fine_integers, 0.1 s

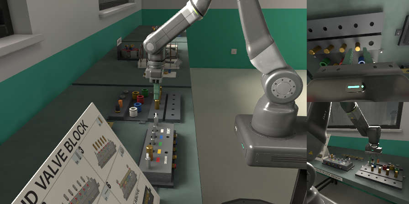R 499 -135 901, 0 0 -100, 1 100 0, 31. Base. Camera 413 902 1316, 9 -91 -40, -100 -9 -1
49927,-13510,90081,138,31409,-14,3141,0,0,0

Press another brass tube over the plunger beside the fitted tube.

49965,-13508,88900,141,31415,-31,3141,-2,5,2
